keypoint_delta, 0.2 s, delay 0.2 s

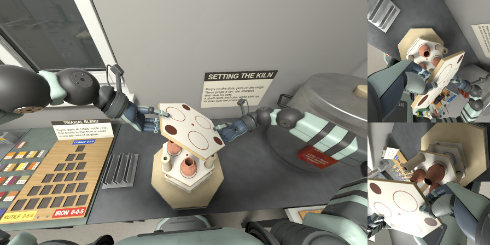R 111 358 270, -89 -36 -28, -33 93 -14, 5, tips 13 28 104, 17 45 105, 3 46 105, -11 46 102. L -53 261 248, 97 18 14, 18 -98 -1, 5, tips 12 -31 104, 16 -48 105, 2 -47 105, -10 -43 100. Base. Head -4 49. Camera 699, 0 75 66, 100 0 0

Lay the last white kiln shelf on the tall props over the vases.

R504496499493515500497507501t502515495i499491496m500494498r500497499 L497508502502495495500504495t500501500i500499500m500499500r500499500 B500500500
